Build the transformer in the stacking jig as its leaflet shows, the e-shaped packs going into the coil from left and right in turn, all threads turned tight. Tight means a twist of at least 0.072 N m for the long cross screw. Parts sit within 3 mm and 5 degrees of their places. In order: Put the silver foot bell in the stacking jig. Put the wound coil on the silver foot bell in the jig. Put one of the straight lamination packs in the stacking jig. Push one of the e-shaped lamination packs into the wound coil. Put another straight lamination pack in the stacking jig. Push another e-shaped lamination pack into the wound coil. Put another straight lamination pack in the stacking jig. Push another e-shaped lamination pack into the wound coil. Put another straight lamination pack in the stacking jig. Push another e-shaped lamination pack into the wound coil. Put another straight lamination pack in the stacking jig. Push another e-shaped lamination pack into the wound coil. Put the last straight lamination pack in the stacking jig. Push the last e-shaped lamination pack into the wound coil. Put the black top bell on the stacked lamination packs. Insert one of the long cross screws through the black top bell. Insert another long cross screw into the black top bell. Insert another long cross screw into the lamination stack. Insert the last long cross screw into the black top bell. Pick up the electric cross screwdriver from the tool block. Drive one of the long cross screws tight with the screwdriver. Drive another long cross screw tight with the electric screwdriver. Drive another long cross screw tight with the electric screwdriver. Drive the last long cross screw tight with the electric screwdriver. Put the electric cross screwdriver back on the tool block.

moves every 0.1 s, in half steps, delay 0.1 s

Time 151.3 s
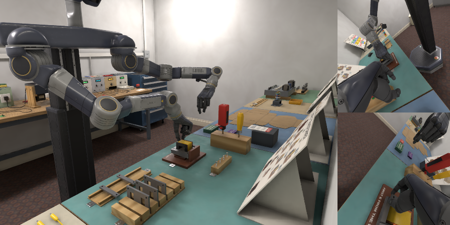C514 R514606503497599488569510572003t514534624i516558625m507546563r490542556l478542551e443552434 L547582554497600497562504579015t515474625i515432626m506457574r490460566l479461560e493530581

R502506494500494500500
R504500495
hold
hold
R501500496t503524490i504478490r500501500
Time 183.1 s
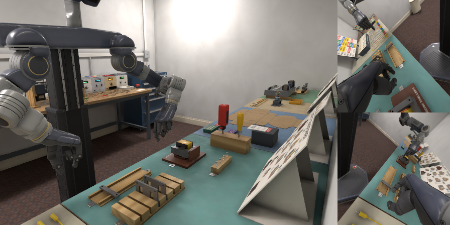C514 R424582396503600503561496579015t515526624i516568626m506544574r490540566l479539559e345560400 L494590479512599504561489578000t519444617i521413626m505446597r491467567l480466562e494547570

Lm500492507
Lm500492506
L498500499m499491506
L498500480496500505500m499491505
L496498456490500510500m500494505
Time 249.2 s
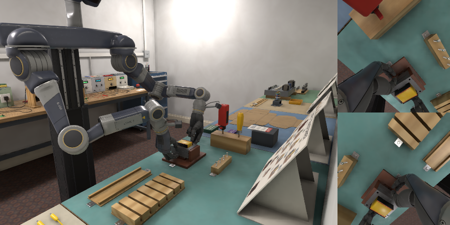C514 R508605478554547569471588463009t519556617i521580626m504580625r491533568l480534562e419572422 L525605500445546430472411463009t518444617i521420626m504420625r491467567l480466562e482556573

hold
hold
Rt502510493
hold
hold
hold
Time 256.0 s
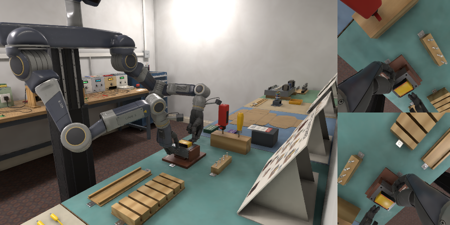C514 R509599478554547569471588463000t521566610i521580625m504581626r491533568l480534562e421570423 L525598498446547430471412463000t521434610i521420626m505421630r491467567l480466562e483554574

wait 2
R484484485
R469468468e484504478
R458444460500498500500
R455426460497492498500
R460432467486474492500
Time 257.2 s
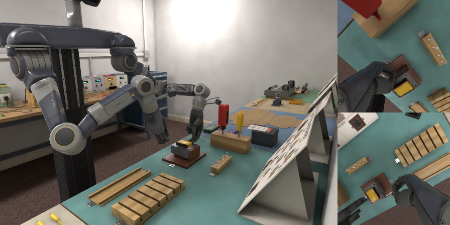C514 R496581466533558575501579439000t521566610i521580625m504581626r491533568l480534562e419567411 L525598498446547430471412463000t521434610i521420626m505421630r491467567l480466562e483554574

R491496493471448482500
R491494493471446482500
R492494494469446484500
R491496495469448484500
R491496495471448482500e504476475
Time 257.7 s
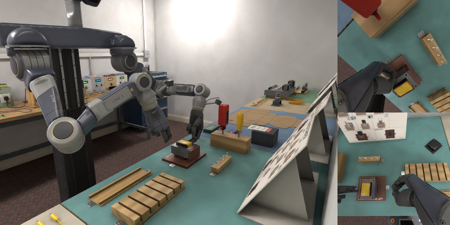C514 R493580463505577564550554432000t521566610i521580625m504581626r491533568l480534562e422560404 L525599498446547430471412463000t521434610i521420626m505421630r491467567l480466562e483554574

R489494494471448482500e502476474 L497498500
R488494496471448482500e503476477
R488496496471448482500
R488496496469448484500
R487496497469448484500
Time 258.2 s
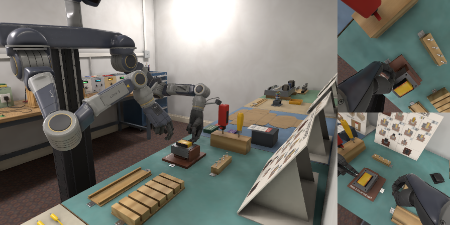C514 R491580461493591542583529452000t521566610i521580625m504581626r491533568l480534562e422555399 L525598498446547430471412463000t521434610i521420626m505421630r491467567l480466562e483554574

R487496497472446484500
R485498496472448484500e492476474
R485498496472450484500e494472472
R488498496474454485500
R490498497480464490500
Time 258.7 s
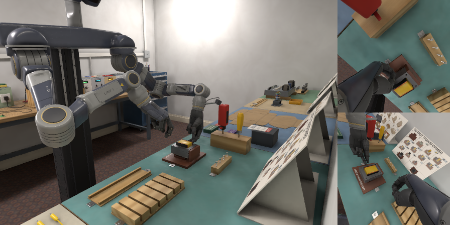C514 R488580459495599512600506493000t521566610i521580625m504581626r491533568l480534562e421549392 L525598498446547430471412463000t521434610i521420626m505421630r491467567l480466562e483554574

R491498498486476492500
R493498499494488495500
hold
R497500500500500500500
R497500500
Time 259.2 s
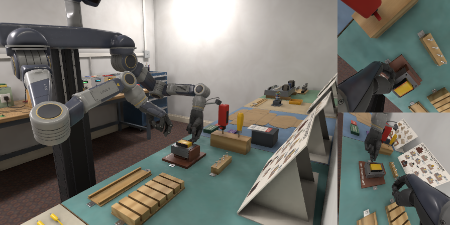C514 R487580458500600500599500512000t521566610i521580625m504581626r491533568l480534562e419547390 L525598498446547430471412463000t521434610i521420626m505421630r491467567l480466562e483554574

hold
Rt499493505i500504501m500501500
Rt497472514i501510501m501507500r500501500
Rt496448516i502518500m501517500r500503499l500501500
Rt496438509i502518499m502521500r500503501l499503498
Rt498451500m502517499r499505499l500503499
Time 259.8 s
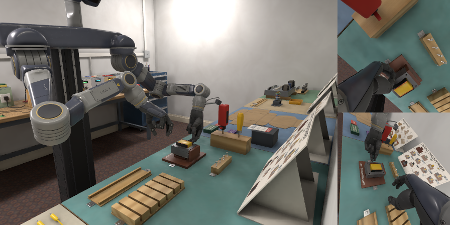C514 R487580458500600500599500512051t517528626i522595626m505593626r491535567l480534562e420547390 L525598498446547430471412463000t521434610i521420626m505421630r491467567l480466562e483554574

Rt499470495i501507498r499504499l499504498
Rt499487497
hold
Rr500501500
hold
Rr500501500
Rt500505501i500497501m500497500
R502502481500510500500t500507501i500493501m500494500 L504490511
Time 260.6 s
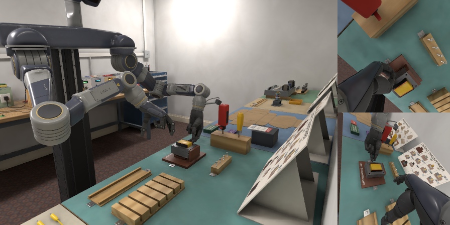C514 R487580458500600500599500512096t515488623i524606624m507606625r490540566l479539559e420547390 L525598498446547430471412463000t521434610i521420626m505421630r491467567l480466562e483554574

R506508456500524500500t500506501i500493501m500494500 L514476528
R512516426500538500500t500504501i500497501m500498501 L513452545501502498500
R516522404500550500500t500501500i500499500m500498500e469510488 L503428555500504497500e497464530
R519522391500558500500m500498500e472510491 L497428553496518489500e493462532
R520524386498562499500e478512496 L498444544493538477500
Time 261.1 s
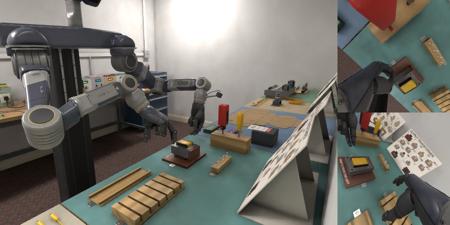C514 R490583444500600500599500486089t515496625i524599626m507600625r490540566l479539559e414549388 L528589507446547431470412464000t521434610i521420626m505421630r491467567l480466562e483549579

R521524385498562499500e486510499 L501464528491550470500
R521524385500562500500e494506501 L504482518492552468500
R521524385500562500500e502504504 L503492512492552468500
R520524386498560499500e509502507 L503494510490554467500
R519524388498560499500e518498509 L501494508490552467500
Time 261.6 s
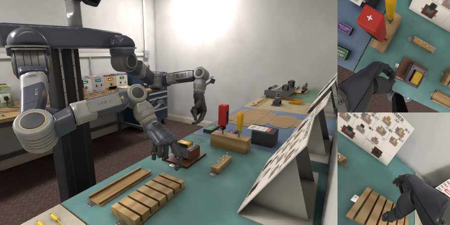C514 R496590412500600501574501433088t515495624i524598625m506598625r490540566l479539559e411552388 L528581516434559453437423490000t521434610i521420626m505421630r491467567l480466562e482544583

R522524388498562499500e528492509 L501494508490552467500
R522522388500562500500e539486512 L498494509490552467500
R520522386500560500500e546480516 L498496509490552467500
R519530391498554499500 L498496509490552467500
R519538401498548499500 L498494509490552467500
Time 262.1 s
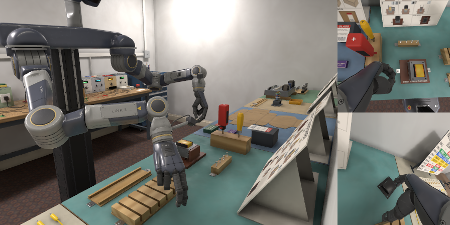C514 R503597381499600501525501403088t515495624i524598625m506598625r490540566l479539559e418549391 L529580520439576479422446532000t521434610i521420626m505421630r491467567l480466562e478544585

R514540427498532499500 L497494510490552467500
R506536459498514499500 L497496510490552467500
R502526484 L497496510490552467500e484506505
R499512494 L496496512491552465500e482504506
L495496514493552467500
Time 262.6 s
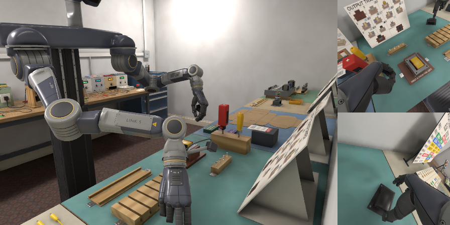C514 R506607365500600501500501400088t515495624i524598625m506598625r490540566l479539559e427546396 L530580523460591497436474572000t521434610i521420626m505421630r491467567l480466562e473547586

L496496512492554468500
L499498517490554467500
L503500525490552467500
L511504544492542474500
L521508567495530481500e492492507
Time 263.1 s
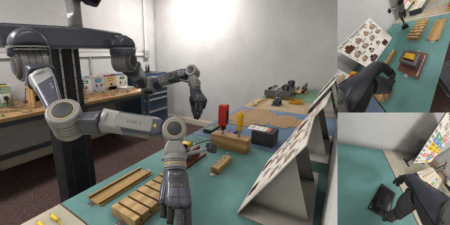C514 R506607364500600500501500400088t515495624i524598625m506598625r490540566l479539559e427547396 L532580528490600502473496596000t521434610i521420626m505421630r491467567l480466562e467550586

L524508567497518488500
L518506552
L509504527
L503500510
hold
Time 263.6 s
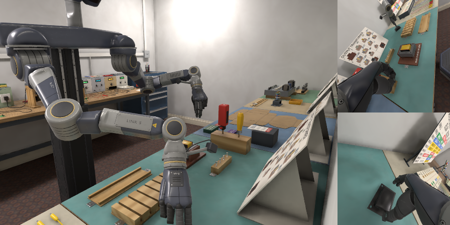C514 R506607365500600500501500400088t515495624i524598625m506598625r490540566l479539559e427546396 L537582542500600500488500599000t521434610i521420626m505421630r491467567l480466562e466549588

hold
R496522499
R495546496
R495552496
R497540498498500499500
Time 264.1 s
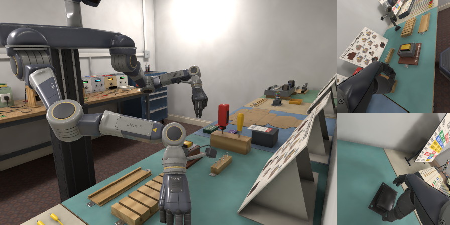C514 R506612364500600500501500400088t515495624i524598625m506598625r490540566l479539559e428548398 L538582542500600500488500599000t521434610i521420626m505421630r491467567l480466562e466549588

R497522500
hold
R497498500
hold
Rt500505500i500495500m500496500
Rt500506500i500494500m500495500
Rt500506500i500494500m500495500
